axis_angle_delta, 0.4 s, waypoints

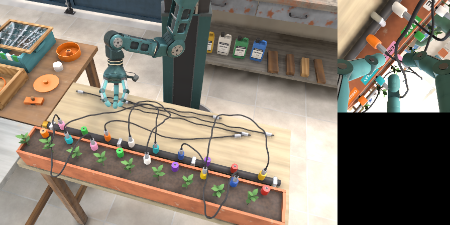R 382 -291 140, 88 1 -47, 46 8 88, 30, tips 0 -23 153, 20 12 153, -20 12 153. Base. Camera 1106 -77 982, -63 0 -78, 0 100 0

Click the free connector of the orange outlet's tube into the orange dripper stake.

position: -0.7 8.3 4.1; rotation: 0.80 -0.35 -0.48 33.4; thumb: 0.0 0.0 0.0; index: 0.0 0.0 0.0; middle: 0.0 0.0 0.0
base: 0.0 0.0 0.0
